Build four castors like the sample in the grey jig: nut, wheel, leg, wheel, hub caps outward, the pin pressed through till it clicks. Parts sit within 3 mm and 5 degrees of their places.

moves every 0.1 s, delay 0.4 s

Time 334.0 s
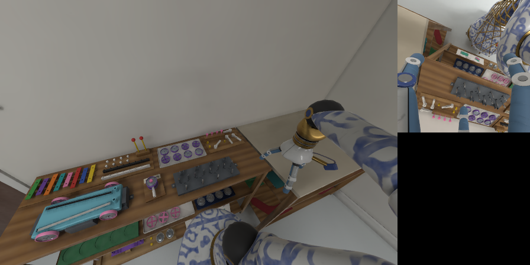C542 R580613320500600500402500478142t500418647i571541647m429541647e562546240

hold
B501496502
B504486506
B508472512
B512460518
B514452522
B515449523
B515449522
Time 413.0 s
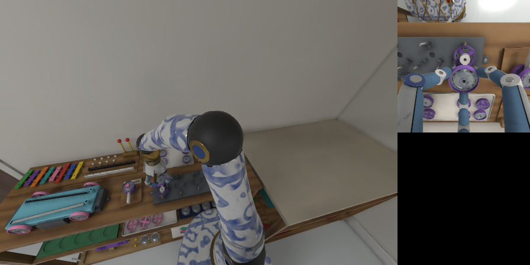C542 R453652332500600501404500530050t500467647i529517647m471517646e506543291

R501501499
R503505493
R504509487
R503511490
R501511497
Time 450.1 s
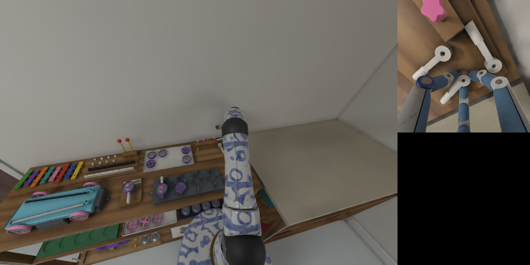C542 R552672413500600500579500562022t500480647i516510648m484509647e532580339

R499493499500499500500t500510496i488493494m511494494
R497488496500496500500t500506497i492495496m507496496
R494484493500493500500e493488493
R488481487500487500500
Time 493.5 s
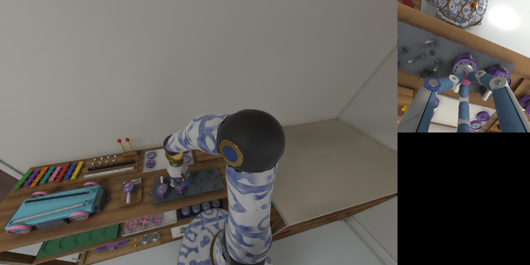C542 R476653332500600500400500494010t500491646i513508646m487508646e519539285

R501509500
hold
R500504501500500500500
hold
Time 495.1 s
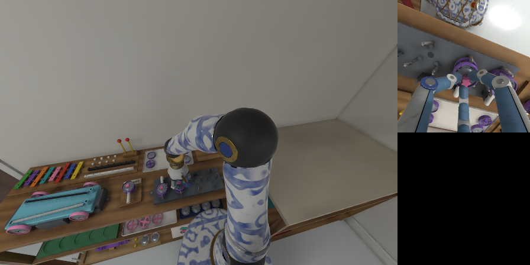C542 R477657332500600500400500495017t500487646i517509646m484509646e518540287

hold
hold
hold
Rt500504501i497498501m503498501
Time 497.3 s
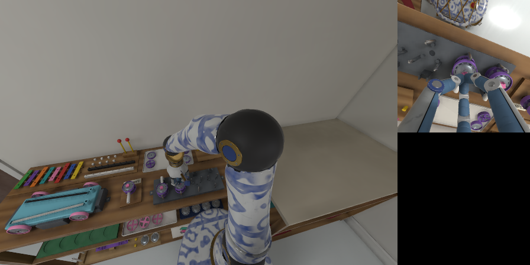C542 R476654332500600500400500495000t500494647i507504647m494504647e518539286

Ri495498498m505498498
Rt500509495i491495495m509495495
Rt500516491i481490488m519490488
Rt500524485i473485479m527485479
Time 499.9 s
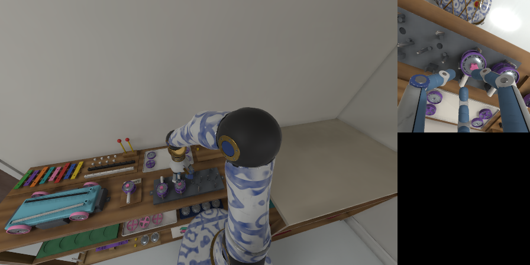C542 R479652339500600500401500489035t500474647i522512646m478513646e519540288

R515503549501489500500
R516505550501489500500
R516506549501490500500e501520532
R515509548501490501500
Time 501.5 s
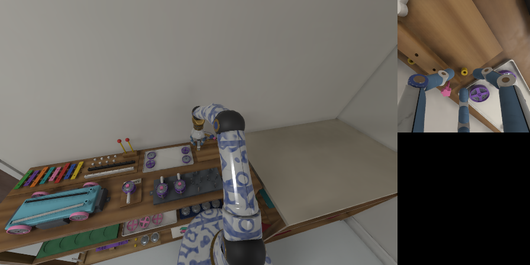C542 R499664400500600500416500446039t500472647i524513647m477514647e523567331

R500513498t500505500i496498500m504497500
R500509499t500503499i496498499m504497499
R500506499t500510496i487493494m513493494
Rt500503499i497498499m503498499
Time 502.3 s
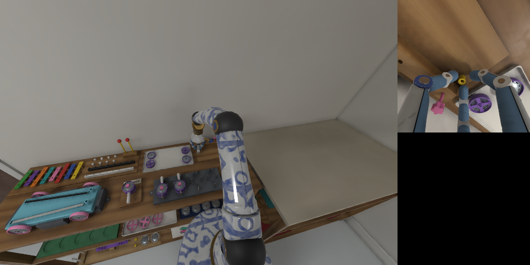C542 R499672399500600500416500446019t500482645i515509645m485508645e523569332

Ri498499501m498501501
R500500502
Ri496498500
Ri496498500
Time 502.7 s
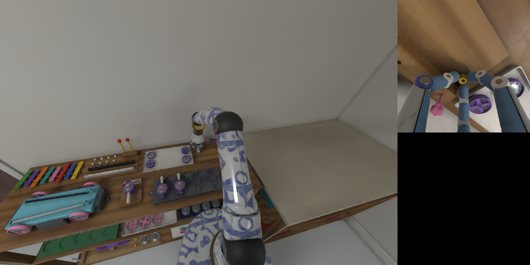C542 R499672399500600500416500446020t500481646i515508645m485509646e523569332

Ri496498500
Ri496497500
Ri496497500
Ri496497500
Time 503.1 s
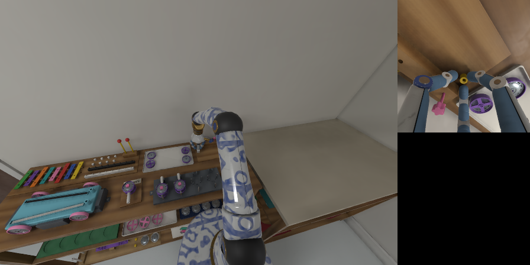C542 R499672400500600500416500446021t500479646i513507646m483510647e523570333

R500497500i495498500
R500493499500501500500t500503499i497499498m504498498
R500488496500502500500t500504499i497498497m505497498
R500483491500503500500t500504500i499499500m504498500
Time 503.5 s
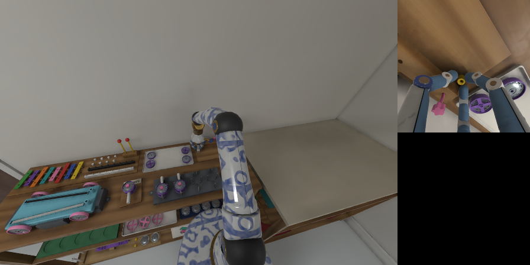C542 R499672400500600500416500446018t500479646i508505647m483510647e523570333

R500481484500506500500t500503501
R500480477500509500500t500503501m502499502
R499481468499513500500t500504501m503498501
R499483461499515500500t500505500m504498500
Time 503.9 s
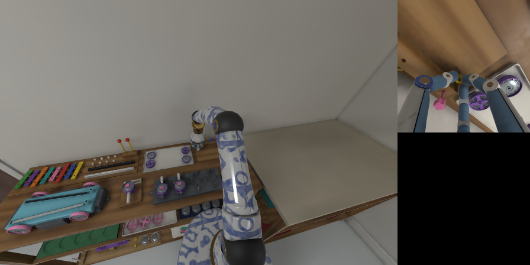C542 R499669399500600500415500447010t500482646i504502645m485508645e523568331

R499487459499516499500t500506499m505497499
R500490459499517499500t500506499m505497499
R500492459499516500500t500505500m505497500
R500494459499516500500t500505500m505497500
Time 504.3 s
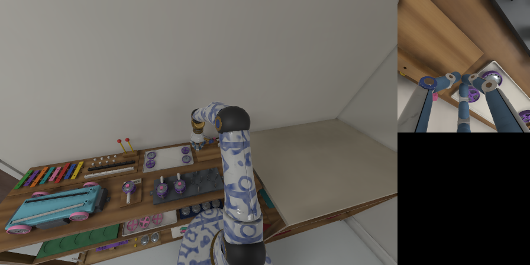C542 R498661389500600500409500459006t500486647i504502646m488507647e523558322

R500496459499517499500t500503498i497498498m504498498
R499497459499516499500t500505497i494496497m507496496
R499498459499516500500t500505497
R500500460499516500500i494496497
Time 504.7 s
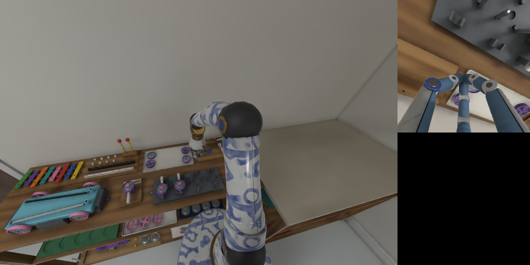C542 R498656370500600501401500483001t500491647i505503647m491505647e522547307

R500502464499514500500
R500503469499512500500
R500504478499509500500
R500505486499506500500i495496497
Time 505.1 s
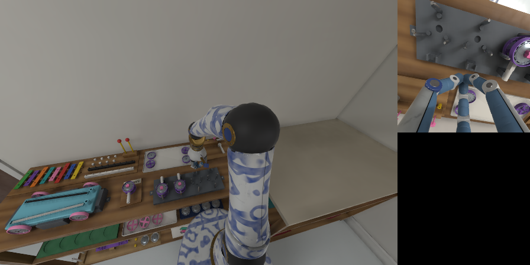C542 R498655352500600501400500509000t500492647i505503647m492504648e522541293

R500504493m506497497
hold
hold
hold
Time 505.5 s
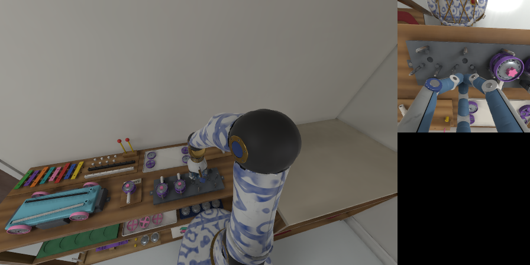C542 R498656338500600501404500527000t500492647i504503647m492504648e523538284

R500497507500498500500t500503498i497498497m504498497
R500494515500495500500t500496499i504502499m497502498
R500494525500491500500t500489499i512506499m490506499
R500496533500488500500t500487500i514508500m489507500
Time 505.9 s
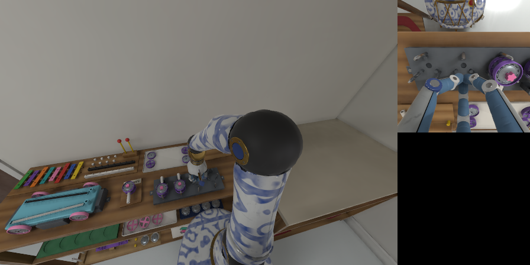C542 R498657336500600500404500530000t500492647i505503647m492504648e523538283

R500498540500486500500
R501499545500484500500i506503501
R501500548501483501500t500499500
R501501547501483501500
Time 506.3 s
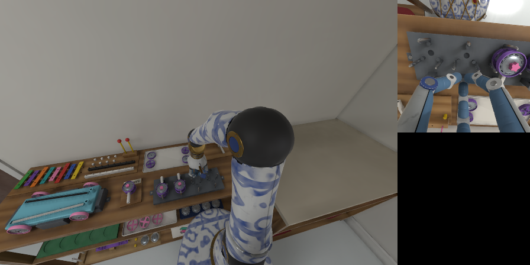C542 R498655345500600500402500520012t500484646i511506646m487507646e523539287

R500503546501483500500t500501500
R500504547501483500500m501500500
R501506547501483501500
R501509546501484501500
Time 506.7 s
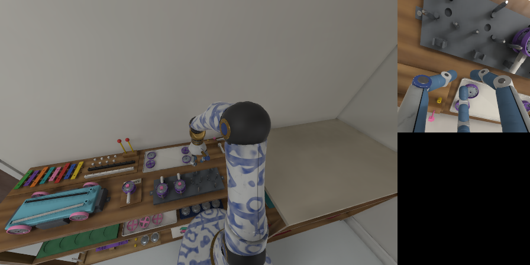C542 R498655365500600499400500495028t500478646i519511647m481511647e522544301

R500512542501485501500
R501514534502488500500
R501514522502492500500
R499513511501496500500
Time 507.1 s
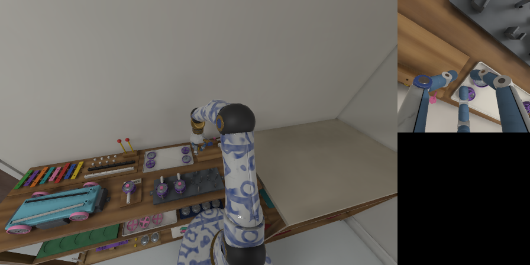C542 R499657386500600499405500469027t500479646i519511647m481511647e523554317

R499508505501498500500
hold
hold
hold
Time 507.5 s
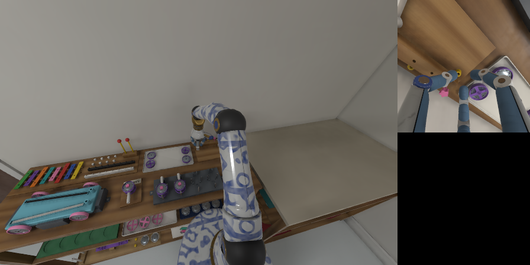C542 R499663398500600499411500454027t500479646i519511647m482511647e523565329

hold
R500507499500499500500
R501515499500498501500
R501515500500498501500
R500512499500498500500
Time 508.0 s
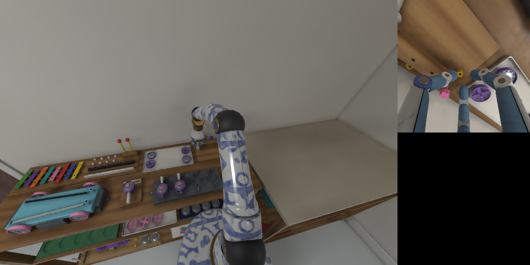C542 R499664399500600500412500453027t500479646i519511647m482511647e523567330

R500509499
R500505500
R500502500
hold
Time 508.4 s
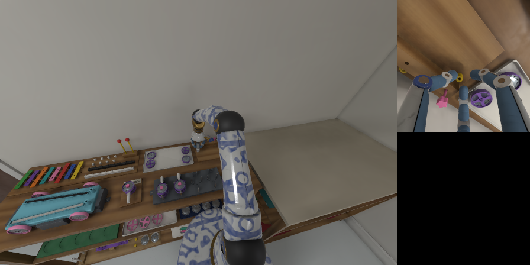C542 R499669399500600500413500451027t500479646i519511647m482511647e523568331

hold
hold
R500500501t500505500i495498500m504497500
R500500502
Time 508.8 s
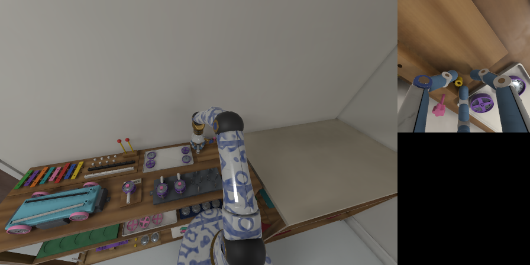C542 R499672399500600500413500450027t500479646i519511647m482511647e523569332

Rt500505500i495497500m505497500
R500499501t500501500i498499499m501500499
Rt500504498i494497497m506497497
R500500501t500505497i493496496m507496496
Rt500505498
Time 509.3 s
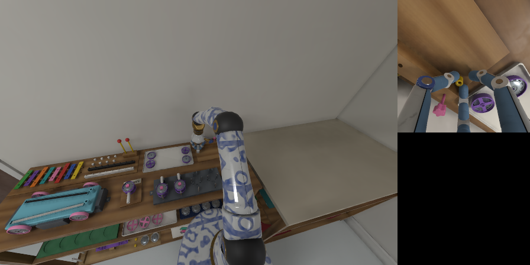C542 R499672399500600500413500450020t500482646i516509647m484509647e523570332

hold
R501499497i499499500m504495498
R501499495
R501499494m503494498
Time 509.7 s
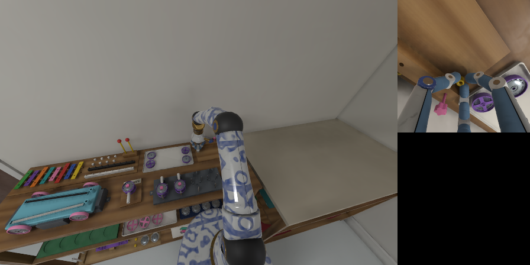C542 R499672400500600500413500450011t500485645i509506644m488509645e523570333

R501500494
R501500495
R501500496
hold
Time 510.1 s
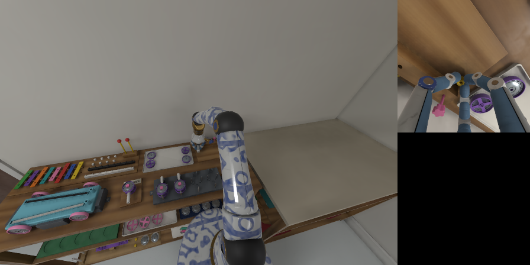C542 R499672398500600500413500450009t500485646i507504643m488509646e523569332

hold
hold
Rt500502499m502497499
Rt500501500m501500500
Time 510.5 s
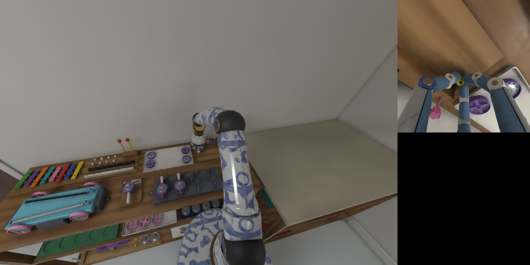C542 R500672396500600500413500450009t500485646i507504643m488508646e524568331

Rt500499500i501501500m499500500
Rt500498500i502501500m498501500
Rt500497499i503502500
Rt500497500m497501500
Rt500492500i510506502m492504500
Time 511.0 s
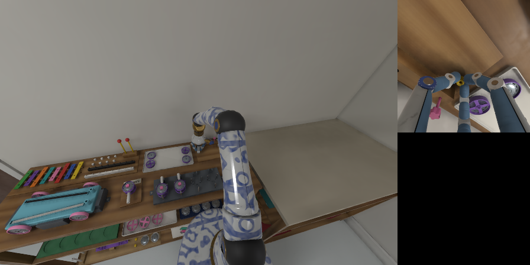C542 R500672396500600500413500450010t500485646i507504643m488509646e524567331

Rt500491500i512507502m491504500
Rt500493500i511506502
Rt500497501
hold
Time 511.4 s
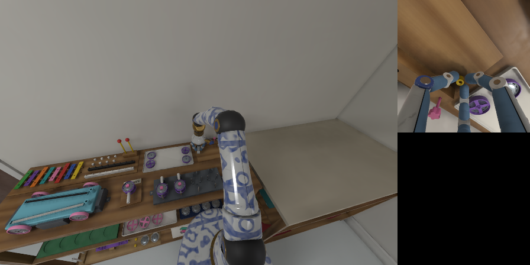C542 R500672396500600500413500450015t500482646i510506643m485510646e524568331

Ri502501501
R500498500
R500494500
R500488500500499500500
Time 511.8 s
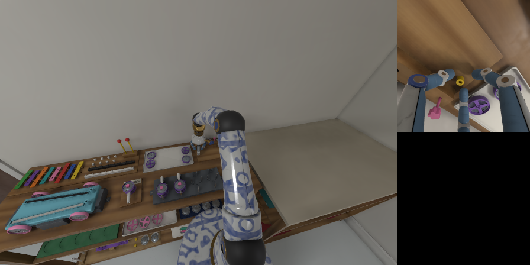C542 R500672396500600500413500450037t500473647i522513646m477514646e524568331

R500483502500498500500
R500484503500498500500
R501490504500497500500
R501495504500497500500
hold
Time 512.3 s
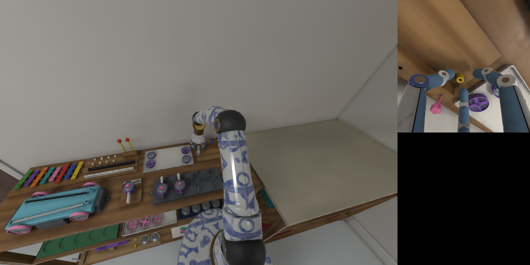C542 R500670396500600500413500450038t500473647i523513647m477514646e524566330

hold
hold
R500508501t500506500i496498500m503498501
R500515501
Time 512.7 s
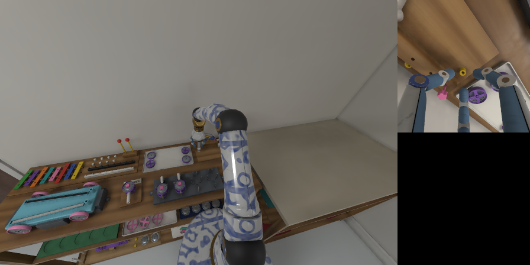C542 R500664398500600500416500446038t500473647i523513647m477514646e524566329

R500516501t500506500i496498500m504498500
R500512501t500506500i496497500m505497500
R500509500t500506500i496497500m505497500
R500506500t500506500i496497500m505497500
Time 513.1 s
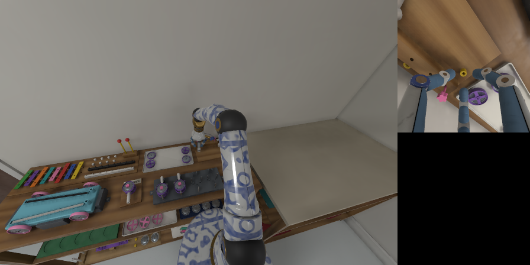C542 R500667398500600500416500446034t500476647i522513647m478513647e524566330

Rt500506500i495498500m505497500
Rt500506500i495498500m505497500
Rt500506500i495498500m505497500
Rt500506500i495497500m505497500
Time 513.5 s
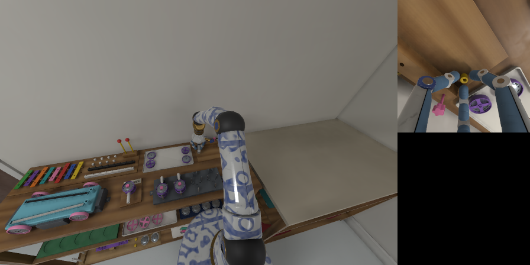C542 R500672399500600500416500446021t500484647i517509647m483510647e524569332

Rt500503498i496498498m504497498
Rt500503497i495497496m506497496
hold
hold
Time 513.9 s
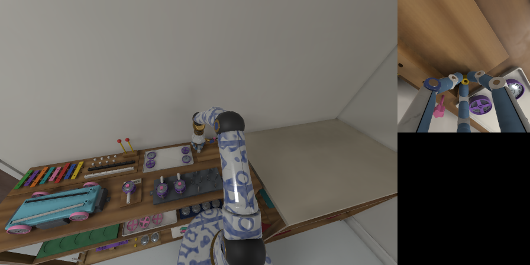C542 R500672399500600500416500446011t500490648i513508647m487507648e524569332

R500497499i496498498m505498497
R500493499
R500488496500501500500
R500484492500503500500
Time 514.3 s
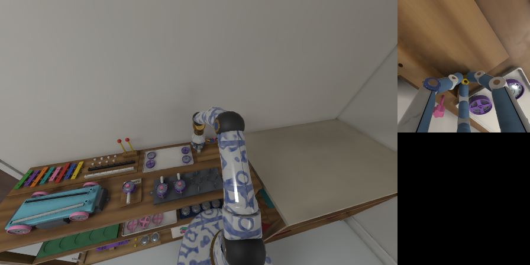C542 R500672399500600500416500446010t500490647i513507646m488507647e524569332

R500481484500506500500
R500480476500509500500
R499481468499513499500
R498483462499515499500
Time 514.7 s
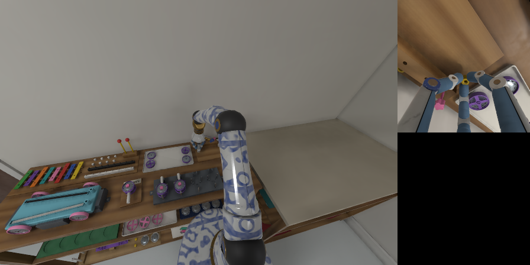C542 R500668397500600500415500447010t500490647i513507646m488507646e524567331

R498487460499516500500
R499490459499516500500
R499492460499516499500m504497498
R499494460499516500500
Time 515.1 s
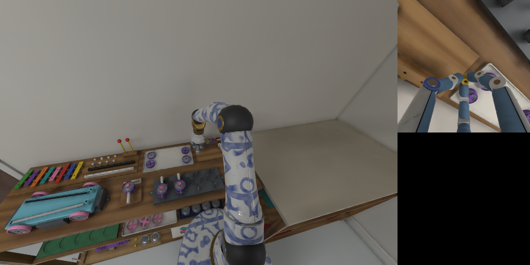C542 R499660386500600501407500462010t500490646i513507646m488507646e524557321

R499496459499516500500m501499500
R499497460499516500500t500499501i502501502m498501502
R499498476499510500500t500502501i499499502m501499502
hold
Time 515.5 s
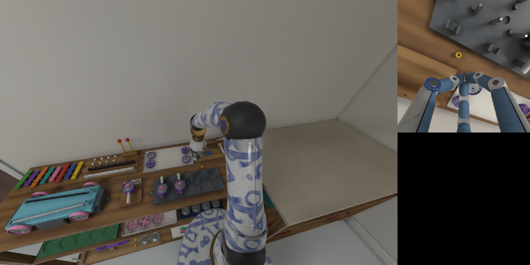C542 R499656368500600501401500486003t500493645i509506645m492505645e523547307

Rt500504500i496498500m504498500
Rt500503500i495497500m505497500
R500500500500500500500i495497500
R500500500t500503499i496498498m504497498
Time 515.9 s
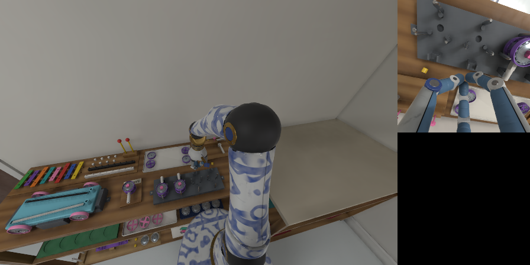C542 R498654355500600501400500505003t500493646i510506647m491505647e523541295

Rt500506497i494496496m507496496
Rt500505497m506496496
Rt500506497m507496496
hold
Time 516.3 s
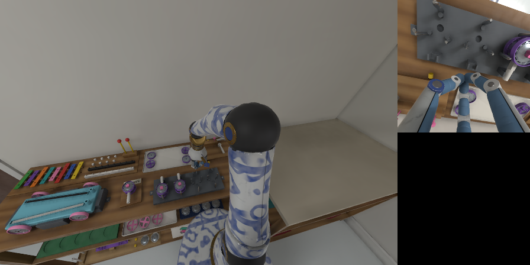C542 R498655355500600501400500505000t500494648i508505648m493505648e523542295

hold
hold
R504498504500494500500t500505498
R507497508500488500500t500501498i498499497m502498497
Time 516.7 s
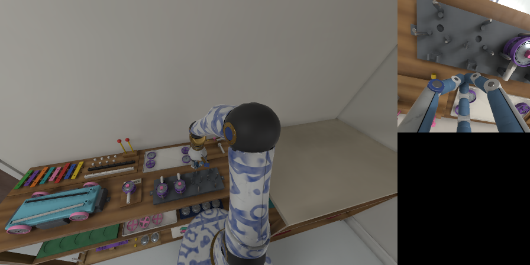C542 R498655355500600501400500505000t500494647i507504647m494504648e523542295

R512498513500481500500t500492499i505503499m495503499
R515500518500474500500t500486499i510506499m489506499
R517503520500471500500t500487500i510506500m489506500
R518506521501470500500m493504500
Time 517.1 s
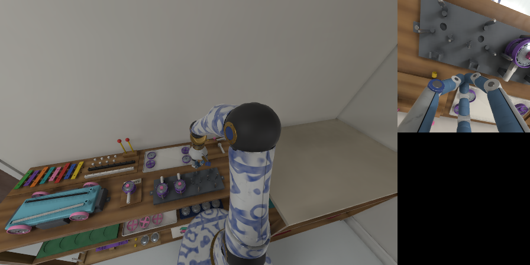C542 R500654356500600501400500498000t500494647i507504647m494505648e523542296

R518511521501469500500m497501500
R518515520501470500500i501500500
R515521517501475501500
R511523512501481500500
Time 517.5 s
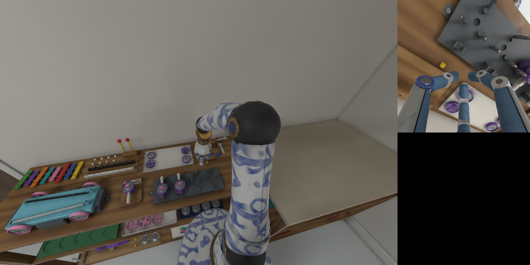C542 R505654362500600500406500465019t500482646i515509646m485509646e526544301

R506520507500489500500
R502514503500496500500
R501507501
R500502500
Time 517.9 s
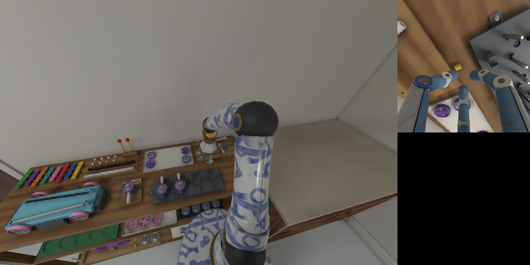C542 R514663372500600500433500426025t500479646i518510646m483510646e531549310

hold
hold
R499506499500511500500
R498513498500520500500
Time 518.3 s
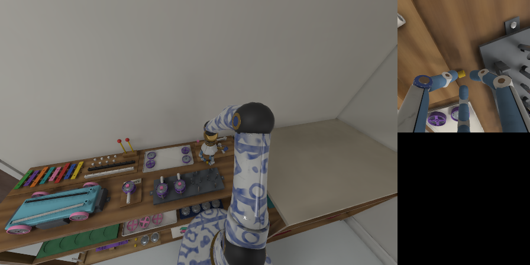C542 R515668373500600500438500421025t500479646i518510646m483510646e533552315

R499513499500514500500
R500510499
R501507499
R500504500
R500502500
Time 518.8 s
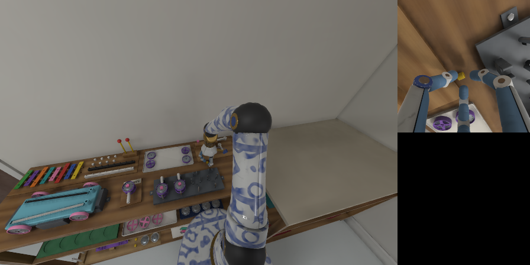C542 R514671373500600500427500432025t500479646i518510646m483510646e531553316

hold
hold
hold
R500500500
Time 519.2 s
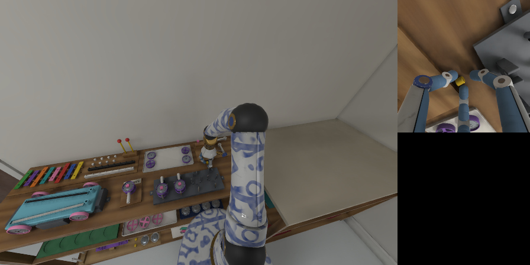C542 R514674373500600500424500435025t500479646i518510646m483510646e531554318

R500501500
R500502500
R500502500
R500500500
Rt500500501
hold
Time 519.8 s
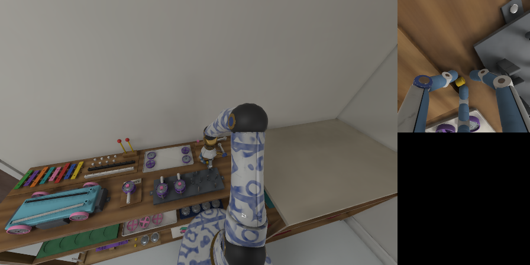C542 R514675373500600500424500435025t500479646i518510646m483510646e531554318

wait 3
R499500500t500505500i496498500m504498500
R499500499
R499500499t500506499m504498500
R500499500t500505500i496498500m504498500
R500498500t500501500m500499500
R500496500500501500500t500499500i496498501m499500500
